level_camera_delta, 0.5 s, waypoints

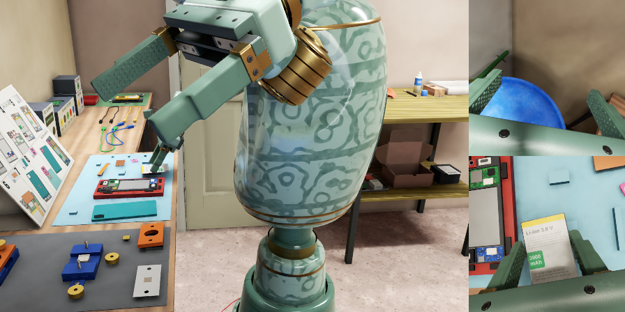R -241 494 1164, -48 87 -12, -23 1 97, 58. L -76 79 313, -72 50 -49, -57 -2 82, 110. Base. Camera 531, 0 37 93, 100 -1 0

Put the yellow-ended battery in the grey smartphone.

R466483415500510500490 L500500500
